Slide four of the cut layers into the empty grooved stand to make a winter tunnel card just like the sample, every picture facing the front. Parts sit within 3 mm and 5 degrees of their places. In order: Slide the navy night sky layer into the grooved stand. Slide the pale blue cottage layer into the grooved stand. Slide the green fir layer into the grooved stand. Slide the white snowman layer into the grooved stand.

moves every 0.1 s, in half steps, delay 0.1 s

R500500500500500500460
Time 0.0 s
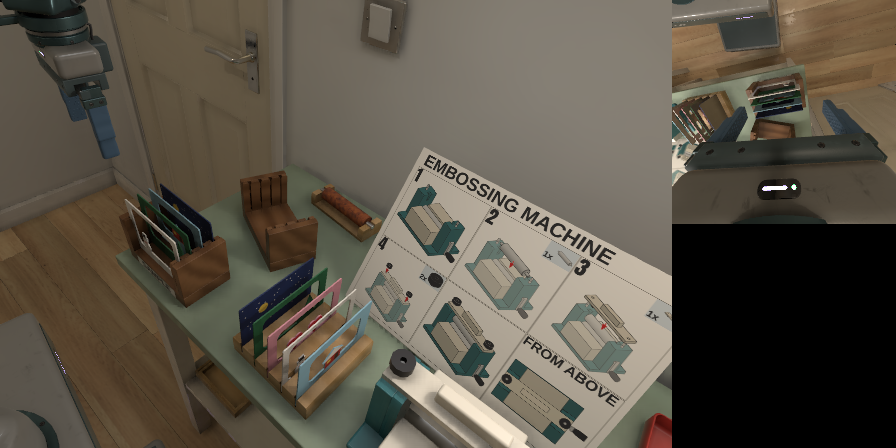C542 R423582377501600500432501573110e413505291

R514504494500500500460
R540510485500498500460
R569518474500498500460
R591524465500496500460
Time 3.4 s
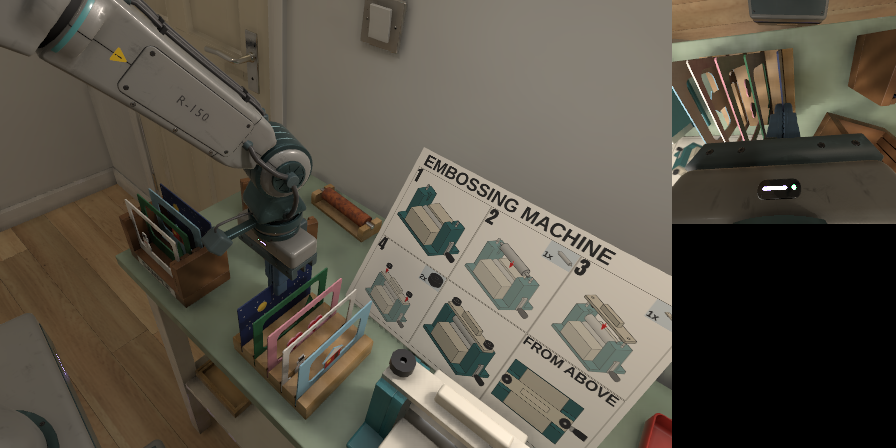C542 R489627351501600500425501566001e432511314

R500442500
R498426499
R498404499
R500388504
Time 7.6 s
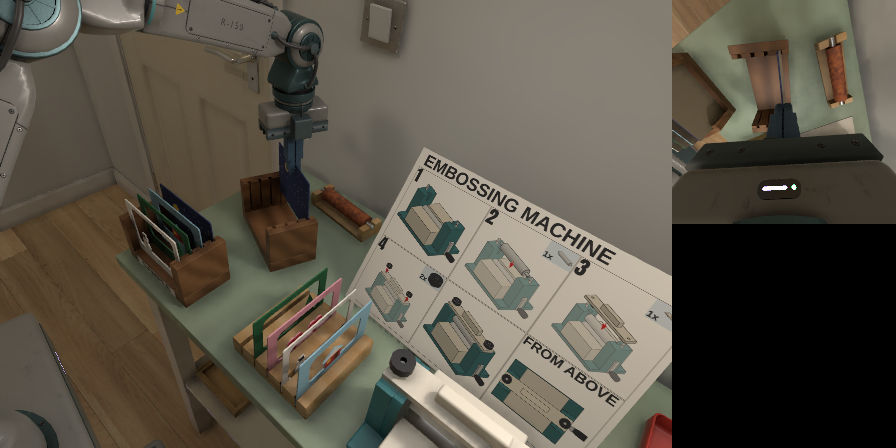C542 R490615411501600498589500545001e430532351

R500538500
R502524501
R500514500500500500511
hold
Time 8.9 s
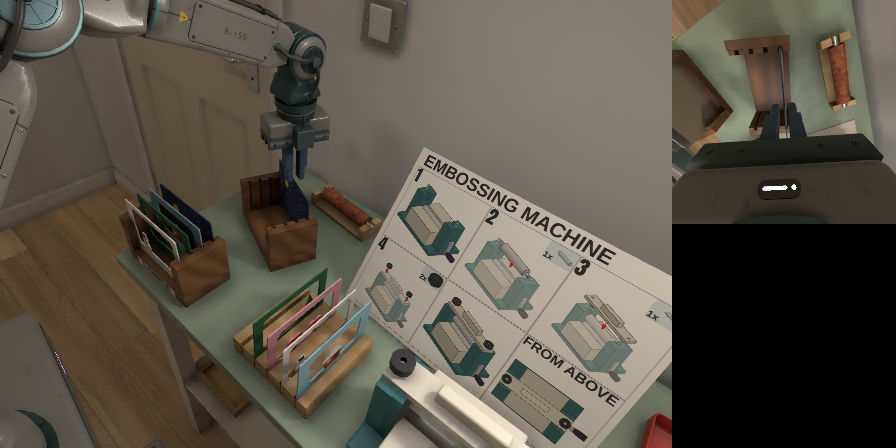C542 R491616408500600500588500547012e431531350

R527484399500442500500
R530498389500428500500
R528500397500424500500
R527500403498424499500
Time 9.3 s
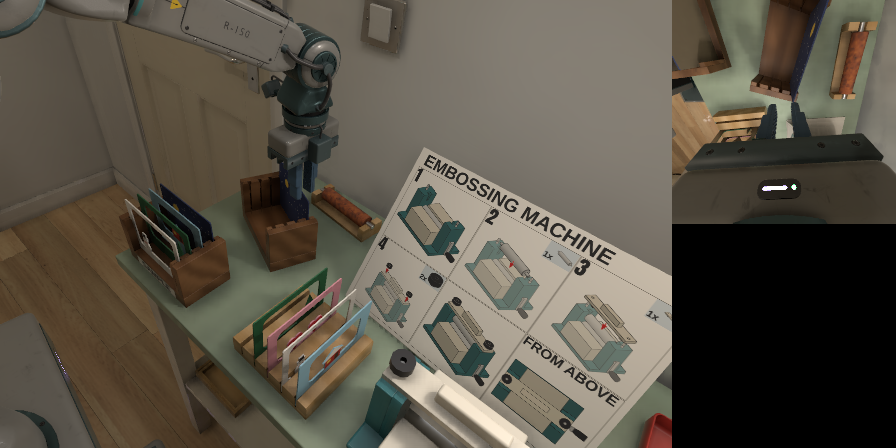C542 R496612389500600501563500578020e433522338

R524500409498424499500
R523500410498424499500
R525498411500424500500
R525500411500424500500
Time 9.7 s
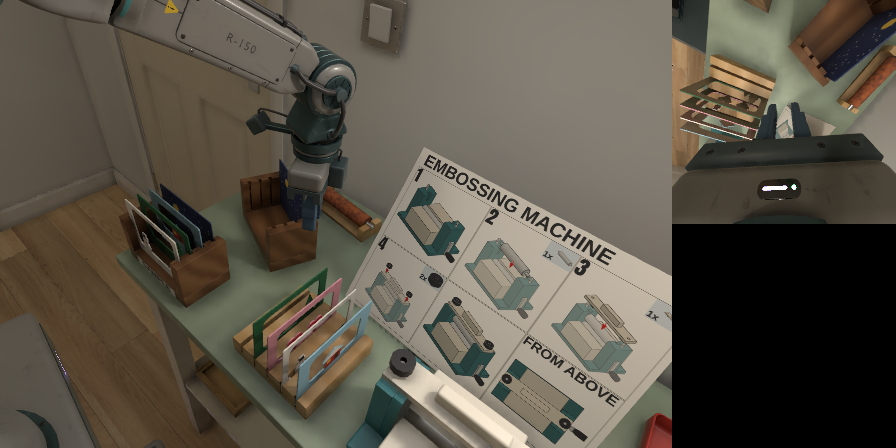C542 R501612371500600500515500599020e435516326

R525500411500424500500
R524500409501422498500
R524500404499422497500
R529500395498426499500
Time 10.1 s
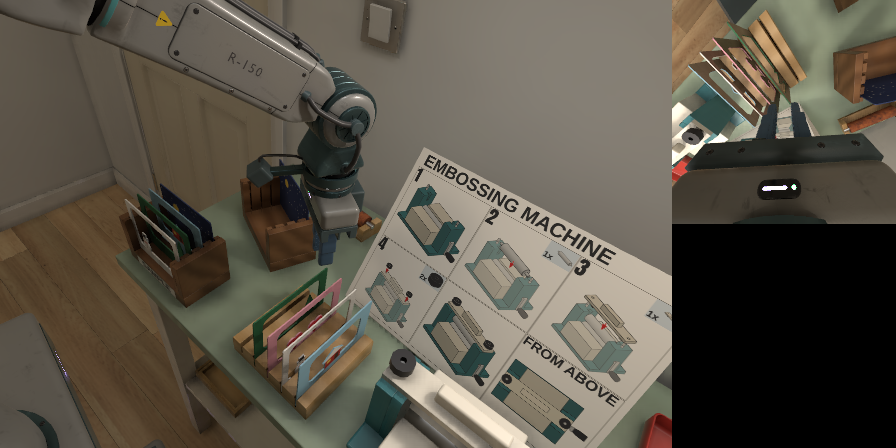C542 R506612353500600501463500593020e437513315

R530502394498430499500
R526518410500446500500
R517532434500466500500
R509540466498484499500
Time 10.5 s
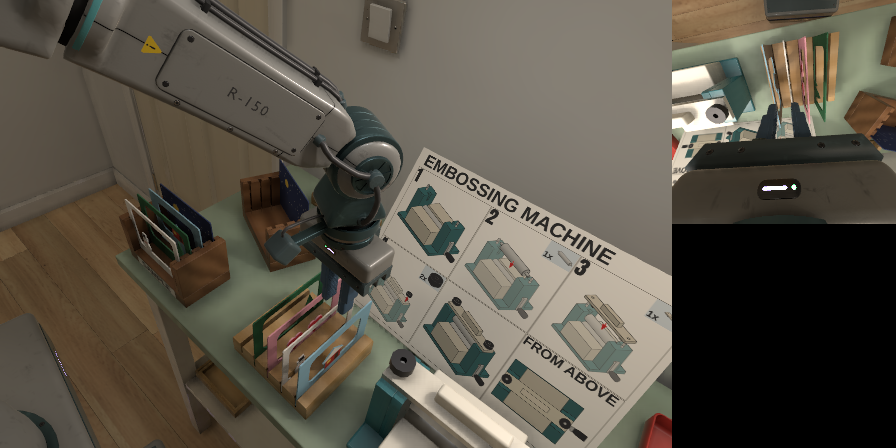C542 R511614333500600501428500569020e439511307

R505534487
R501520498
R500508500
hold
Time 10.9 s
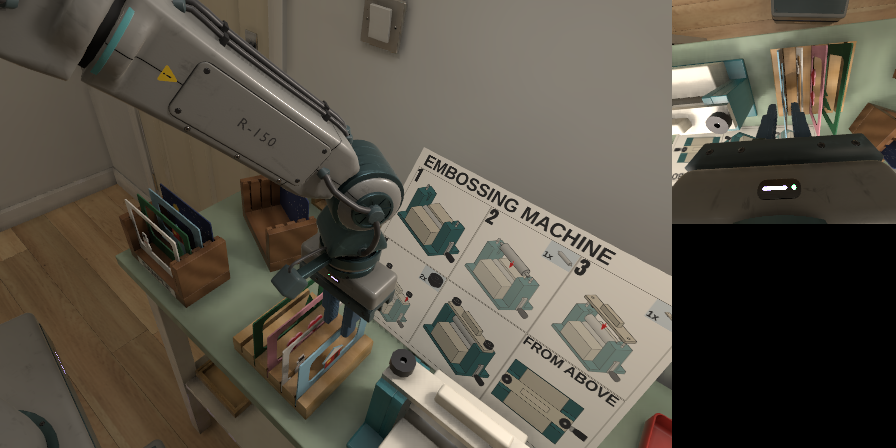C542 R512620331500600500425501566020e442512307

hold
hold
R500516500
R498532499
R498538499499502502500
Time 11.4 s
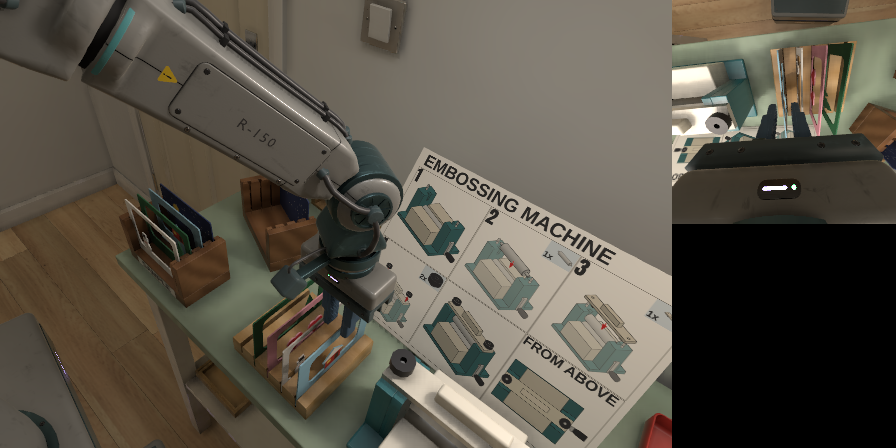C542 R512621331501600500425501566020e442512308

R498530499
R500520500
R500510500500500500480
R500504500
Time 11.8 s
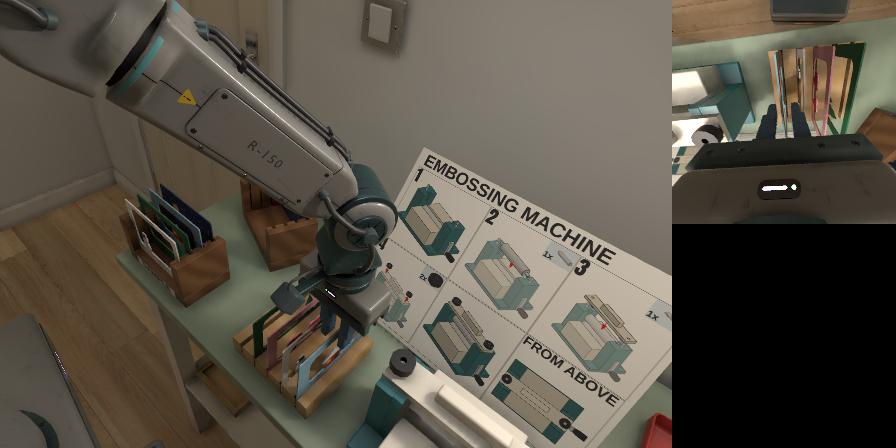C542 R511627331500600499425500567020e445514310

hold
hold
hold
hold
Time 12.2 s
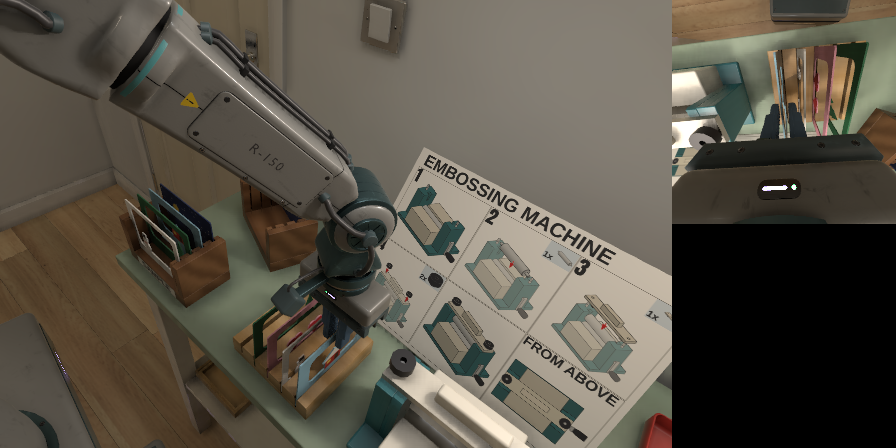C542 R511628331500600499425500567002e446514310

R500496500
R500480500
R500460500
R500436500
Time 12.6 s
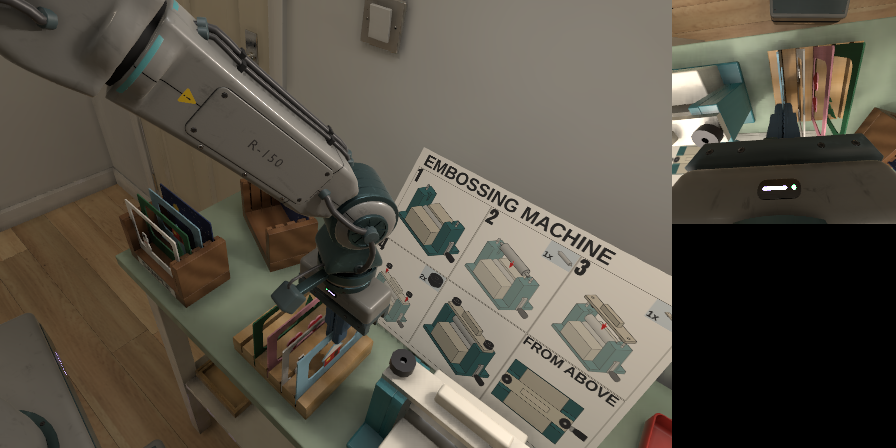C542 R511626331500600499425500567001e445514310

R500418500
R500394500
R496378503
R491376520502504501500
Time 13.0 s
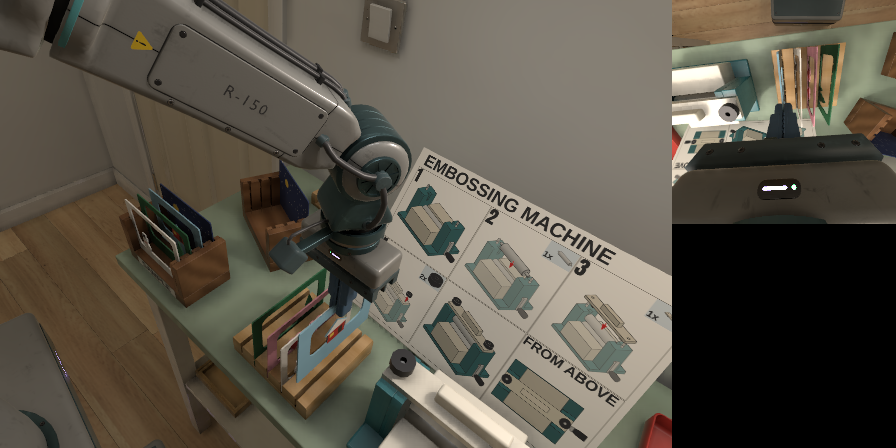C542 R512608331500600499425501567001e438510305

R482390545502514501500
R474430577500536500500
R466468600500558500500
R464494608501570498500
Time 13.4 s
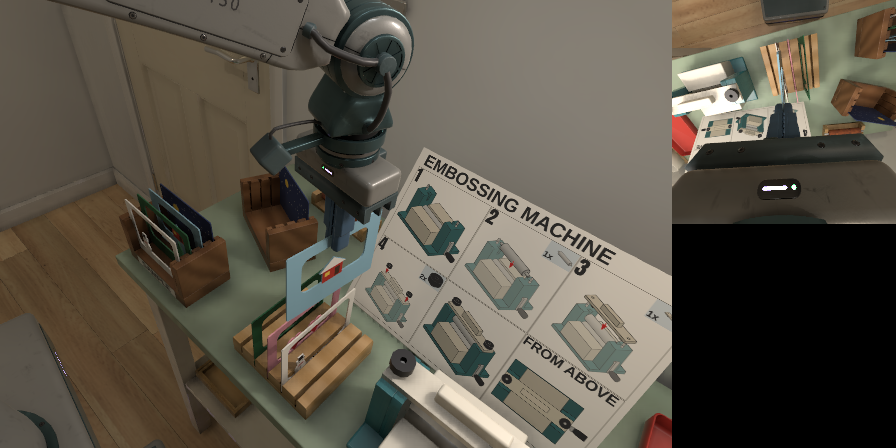C542 R508589341501600500437500578001e431508301

R466500600501572498500
R469500590501572498500
R471500587503574499500e495510543
R471502584501574498500
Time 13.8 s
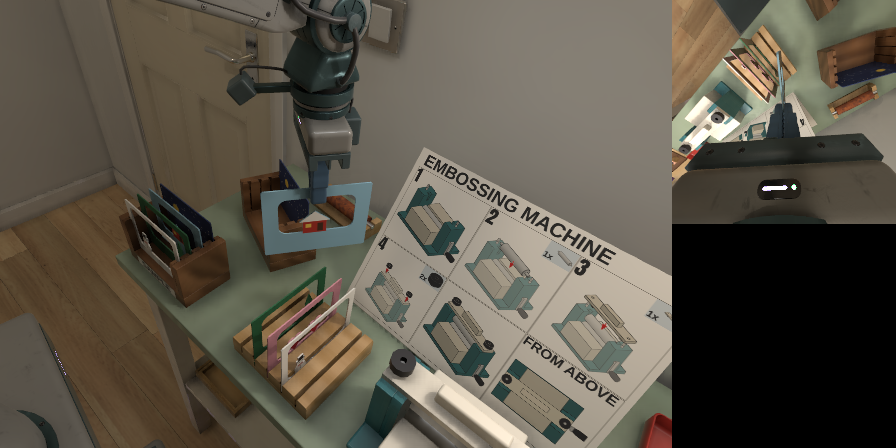C542 R501589361502600500482501598001e431509308

R471500582501574498500
R473500579499574497500
R475500580499574497500
R471500584499574497500
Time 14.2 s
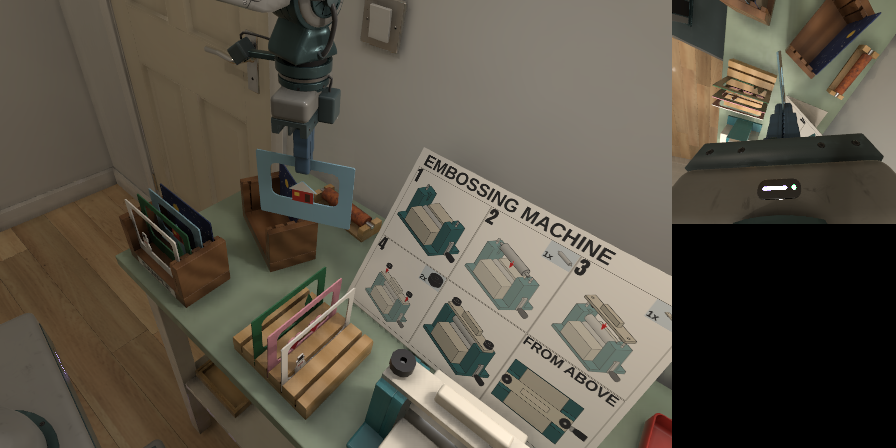C542 R496589377504600498533500595001e430512317

R469500588499574497500
R466500593498572499500
R466504597498570499500
R468522594498560499500
